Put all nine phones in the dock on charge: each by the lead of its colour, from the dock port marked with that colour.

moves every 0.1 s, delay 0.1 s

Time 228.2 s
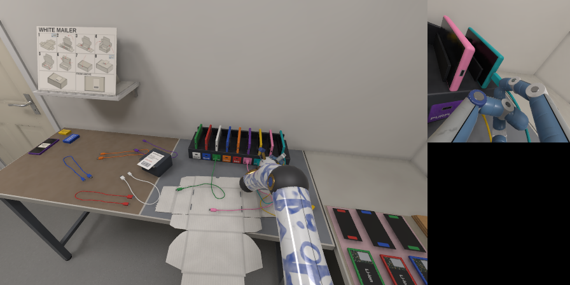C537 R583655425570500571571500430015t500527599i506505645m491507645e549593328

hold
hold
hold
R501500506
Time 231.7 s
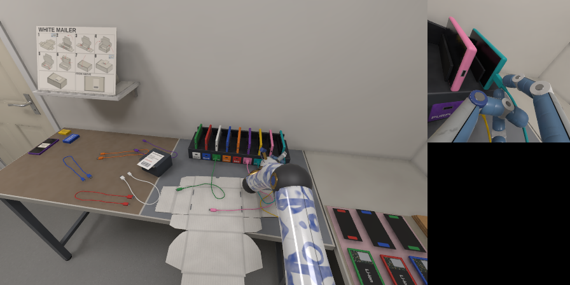C537 R582655425569500572572500431024t500529602i513508646m486508647e549593328

R480500491
R482500490
R488500491
R494499495
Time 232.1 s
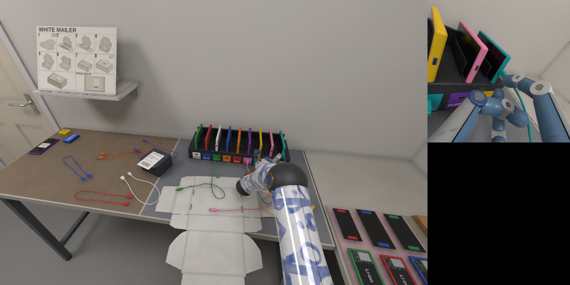C537 R575655421569500572572500431023t500529602i513508646m487507646e545591327

hold
R499500500m499501501
Rt500500499
hold
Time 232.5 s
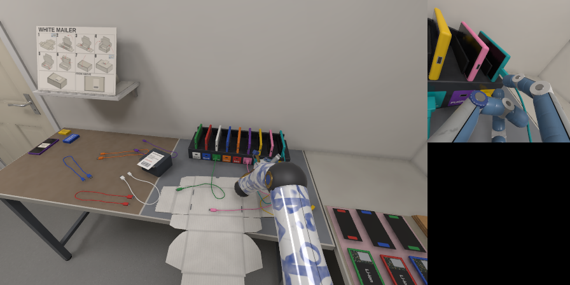C537 R574655421569500572572500431024t500529601i513508646m487508647e545591327

Rt500500501
R501500500500500501500t500500501
R501501502499499502500
R501502504497497504500
R501503506496495507500
